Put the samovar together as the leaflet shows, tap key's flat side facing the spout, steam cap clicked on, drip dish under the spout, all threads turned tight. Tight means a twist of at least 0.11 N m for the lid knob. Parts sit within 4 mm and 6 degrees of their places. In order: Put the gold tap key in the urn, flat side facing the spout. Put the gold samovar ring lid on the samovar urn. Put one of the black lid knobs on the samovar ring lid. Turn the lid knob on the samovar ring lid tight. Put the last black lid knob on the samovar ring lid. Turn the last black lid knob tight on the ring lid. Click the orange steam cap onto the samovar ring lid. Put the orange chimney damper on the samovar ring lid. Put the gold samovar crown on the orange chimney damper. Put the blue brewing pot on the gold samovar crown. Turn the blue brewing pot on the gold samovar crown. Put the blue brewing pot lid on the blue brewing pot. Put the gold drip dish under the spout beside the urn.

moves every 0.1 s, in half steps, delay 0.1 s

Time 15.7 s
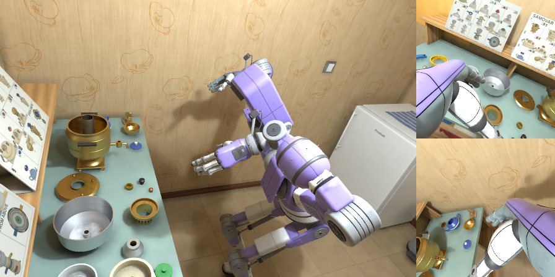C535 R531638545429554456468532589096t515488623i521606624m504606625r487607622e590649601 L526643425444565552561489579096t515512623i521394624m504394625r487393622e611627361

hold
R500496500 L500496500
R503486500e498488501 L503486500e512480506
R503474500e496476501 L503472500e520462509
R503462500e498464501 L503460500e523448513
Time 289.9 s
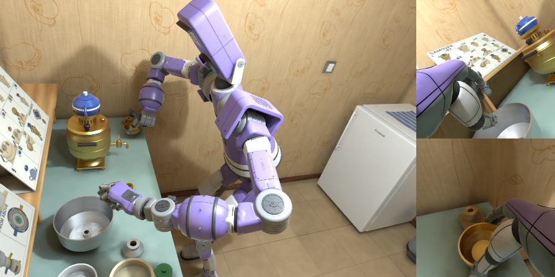C535 R434725570444582513522500598091t515494624i524599625m506601625r490540566e464637591 L455683403442577527569564468034t515477624i524429625m506429625r490460566e570643375

Rt500498500i500494500m500495500
Ri500498501m500495500
Rm500495500
Ri500501500m500495500
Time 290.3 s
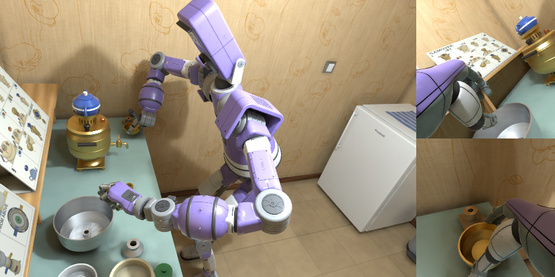C535 R434725570444582513522500598089t515492624i524596626m506595625r490540566e464637591 L455683403442577527569564468034t515477624i524429625m506429625r490460566e570643375

Ri500501500m500495500
Rm500495500
Rm500495500
Rm500495500
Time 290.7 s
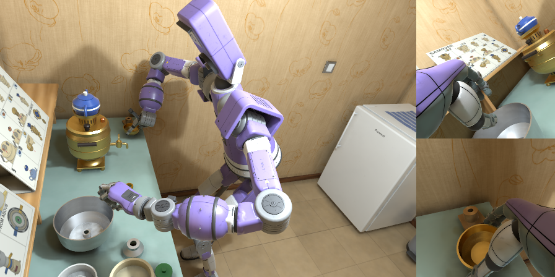C535 R434725570444582513522500598087t515492624i524597626m506590625r490540566e464637591 L455683403442577527569564468034t515477624i524429625m506429625r490460566e570643375

Rt500503501m500499500
Rt501509502i500498500m500499500r500500499
Rt501513503i500496501m500497500r500500497
Rt500514502i500495501m500494499
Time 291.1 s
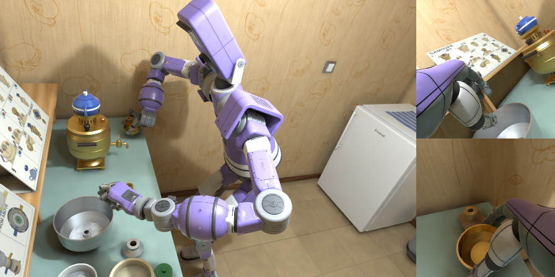C535 R434725570444582513522500598083t515495625i524596626m506591626r490540565e464637591 L455683403442577527569564468034t515477624i524429625m506429625r490460566e570643375

Rt500510501m500492499r500500497
Rt499508501m500490499r500500497
hold
Rt499508501i500498500m500490499r500500497
Rr500500497
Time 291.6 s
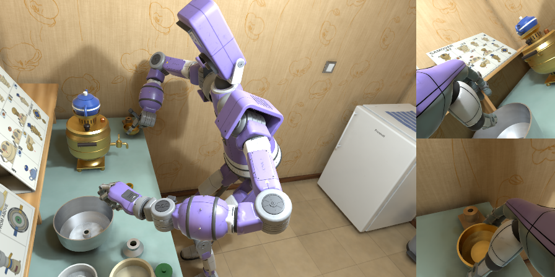C535 R434725570444582513522500598080t515497625i524593626m506591625r490540560e464637591 L455683403442577527569564468034t515477624i524429625m506429625r490460566e570643375

hold
R500486500r500501498
R502464499
R503450490502496499500
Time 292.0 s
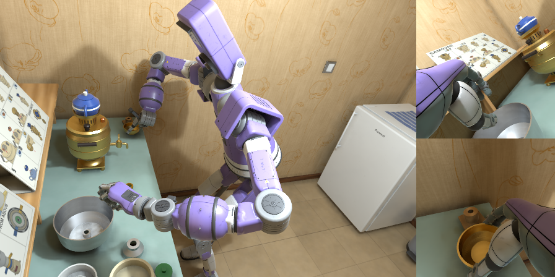C535 R434721570444582513522500598080t515497625i524593626m506591625r490541557e465636592 L455683403442577527569564468034t515477624i524429625m506429625r490460566e570643375

R506454475502488499500r500501499
R508470453500478500500
R510494433500470500500
R512510419500466500500r499501499
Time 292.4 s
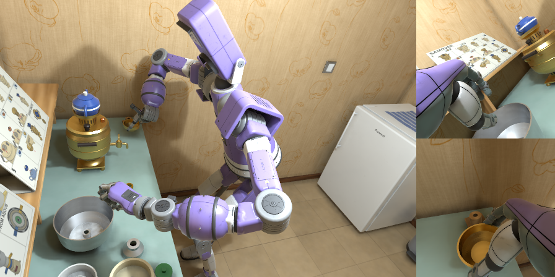C535 R436715561443582505508500600080t515497625i524593626m506591625r490542557e463635591 L455683403442577527569564468034t515477624i524429625m506429625r490460566e570643375

R511512414500464500500
R512508416500462500500
R515504416500462500500
R522504416500462500500
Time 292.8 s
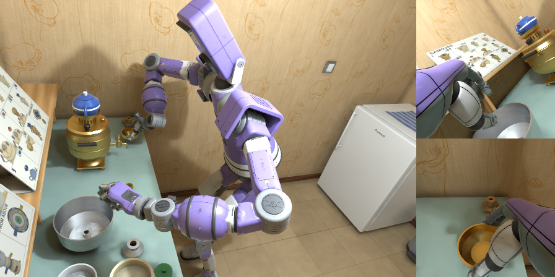C535 R438717543444582490481499598080t514497625i524593626m506591625r489543556e457639580 L455683403442577527569564468034t515477624i524429625m506429625r490460566e570643375

R529504418499462498500
R542508421497462500500
R555512425498464501500e479532429
R552516430500470500500
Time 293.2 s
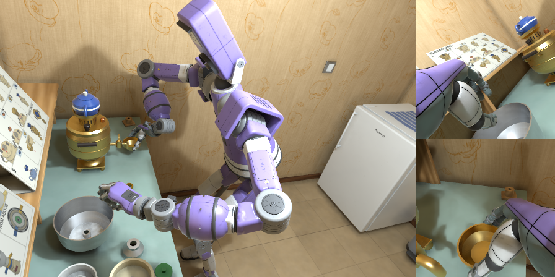C535 R447719526449582475456500590080t514497625i524593626m506591625r489543556e452644567 L455683403442577527569564468034t515477624i524429625m506429625r490460566e570643375

R527516438500478500500
R500516452499486498500
R479510468
R478504482
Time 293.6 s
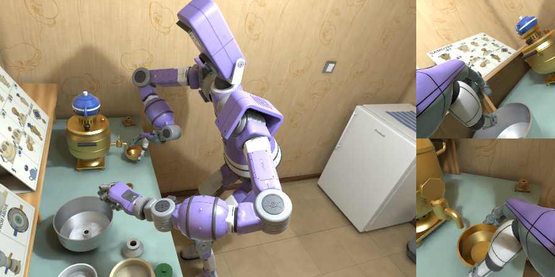C535 R449722515452582469446500584080t514497625i524593626m506591625r489543556e450647558 L455683403442577527569564468034t515477624i524429625m506429625r490460566e570643375

R488502492500500500500
R496500498
hold
hold
R497500500
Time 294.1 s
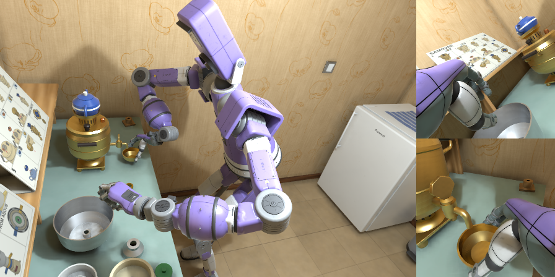C535 R447722514452582469446500584080t514497625i524593626m506591625r489543556e449646558 L455683403442577527569564468034t515477624i524429625m506429625r490460566e570643375

R494502499
R490502497498500501500
R491502495
R491502495
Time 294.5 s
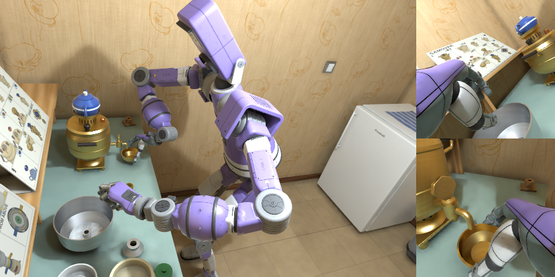C535 R445723513452582469446500584080t514497625i524593626m506591625r489543556e449646558 L455683403442577527569564468034t515477624i524429625m506429625r490460566e570643375

R491502495501500502500
R490502497500500503500
R490502497
R490502497
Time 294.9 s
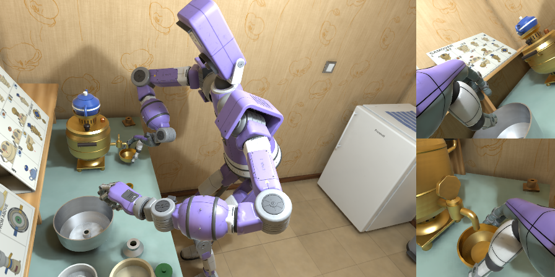C535 R443723513451581469446500584080t514497625i524593626m506591625r489543556e449646557 L455683403442577527569564468034t515477624i524429625m506429625r490460566e570643375

R493504498
R496508498t500507501
R499510498
R500508500
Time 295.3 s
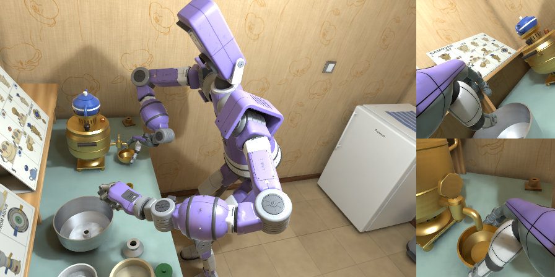C535 R442724512451581469446500584080t514497625i524593626m506590625r489543556e449647557 L455683403442577527569564468034t515477624i524429625m506429625r490460566e570643375

hold
hold
Rt500509501i499498500
hold
hold
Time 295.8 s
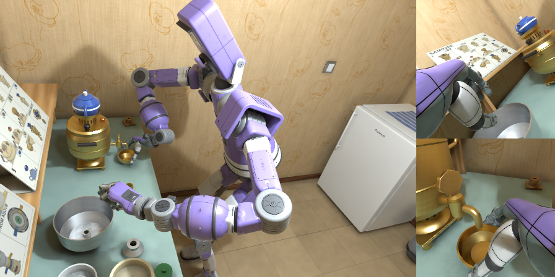C535 R442725512451581469446500584080t515496625i523592626m506590625r489543556e449647557 L455683403442577527569564468034t515477624i524429625m506429625r490460566e570643375

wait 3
Rt500507501i500499500m500493500
Rt500502500m500498500
Rt500499500i500501500m500501500
Rt500499500i500502500m500501500
Rt500498500i500503500m500502500
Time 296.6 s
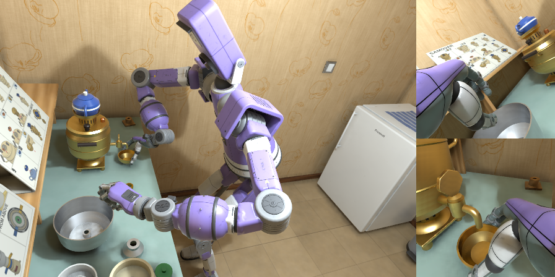C535 R442725512451581469446500584083t515494624i523593626m506591625r489543556e449647557 L455683403442577527569564468034t515477624i524429625m506429625r490460566e570643375

Rt500498500i500503500m500503500
Rt500495499i500504500m500507500r500499502
Rt501495499i500507499m500512500r500499505
Ri500507499r501497506
Rt500499500r501498507
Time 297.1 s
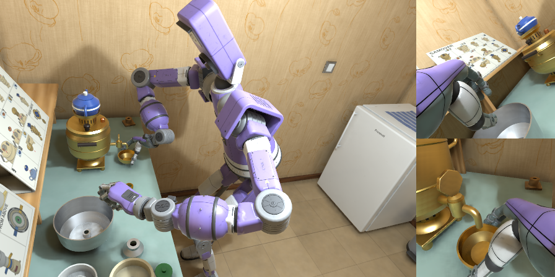C535 R442725512451581469446500584094t515490623i523599626m506599626r489542558e449647557 L455683403442577527569564468034t515477624i524429625m506429625r490460566e570643375

hold
Ri500501500r500500504
hold
hold
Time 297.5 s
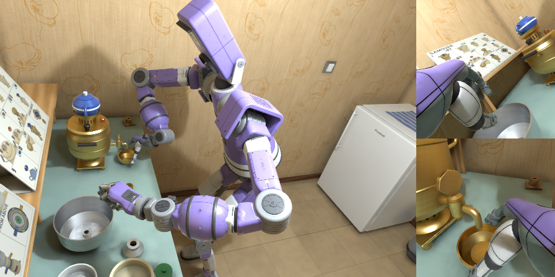C535 R442725512451581469446500584096t515489623i523603625m506604625r490540566e449647557 L455683403442577527569564468034t515477624i524429625m506429625r490460566e570643375

R513488507
R527478517
R537474524
R538476526
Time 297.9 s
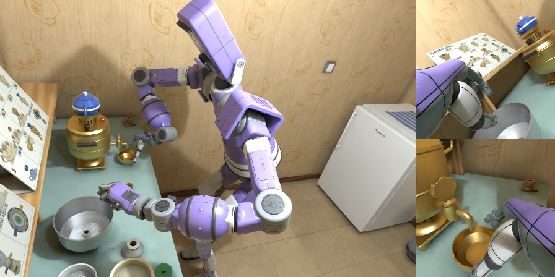C535 R447721515451581469446500584096t515489623i523603625m506604625r490540566e450646559 L455683403442577527569564468034t515477624i524429625m506429625r490460566e570643375

R542478528
R541480526
R537484521
R527488517e497496490
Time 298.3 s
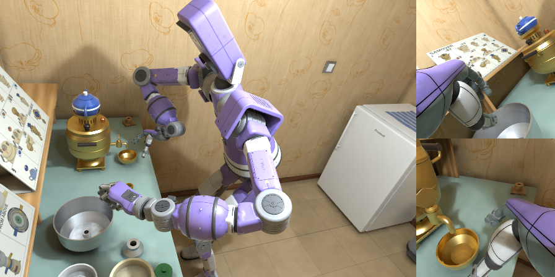C535 R455717520451581468446500584096t515489623i523603625m506604625r490540566e451647561 L455683403442577527569564468034t515477624i524429625m506429625r490460566e570643375

R513494510e495492484
R504498502
hold
hold
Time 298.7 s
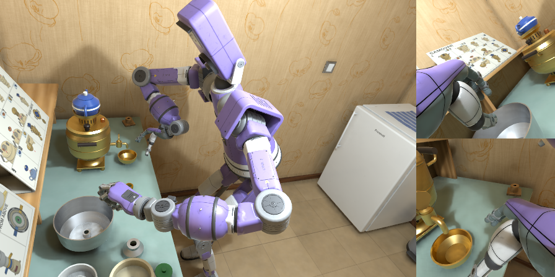C535 R457716522451581468446500584096t515489623i523603625m506604625r490540566e450646560 L455683403442577527569564468034t515477624i524429625m506429625r490460566e570643375

hold
hold
hold
hold
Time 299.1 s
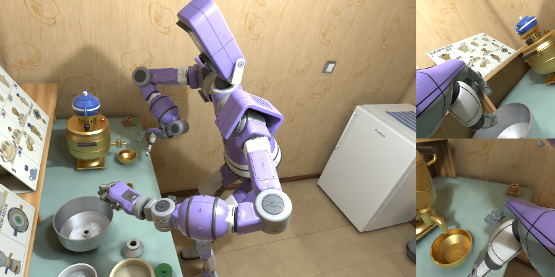C535 R457716522451581469446500584096t515489623i523603625m506604625r490540566e450646560 L455683403442577527569564468034t515477624i524429625m506429625r490460566e570643375

hold
hold
hold
hold
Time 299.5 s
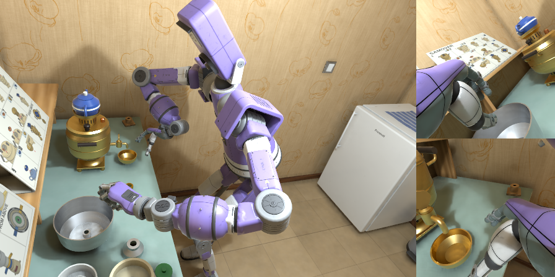C535 R457716522451581469446500584096t515489623i523603625m506604625r490540566e450646560 L455683403442577527569564468034t515477624i524429625m506429625r490460566e570643375

done
